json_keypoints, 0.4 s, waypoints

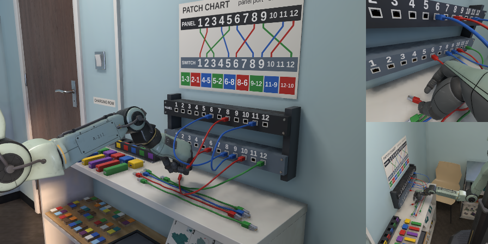R 238 611 52, -21 47 -86, 92 40 0, 12, tips 20 34 149, 20 79 150, 8 52 89, -14 48 80. Base. Camera 698 -254 411, -45 87 -20, 89 45 0
{"arm": {"points": [262.4, 554.4, 154.4, 222.7, 604.7, 51.7, 252.4, 617.5, 51.6], "thumb": [19.5, 33.9, 148.8], "index": [20.4, 78.5, 150.1], "middle": [8.2, 52.2, 89.3], "ring": [-13.7, 48.2, 80.0]}, "base": [0.0, 0.0, 0.000]}

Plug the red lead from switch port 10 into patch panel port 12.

{"arm": {"points": [265.0, 553.4, 154.5, 225.4, 604.0, 51.9, 255.2, 616.8, 51.8], "thumb": [18.8, 33.4, 148.9], "index": [20.2, 78.5, 150.0], "middle": [8.2, 52.4, 89.2], "ring": [-13.7, 48.2, 80.1]}}
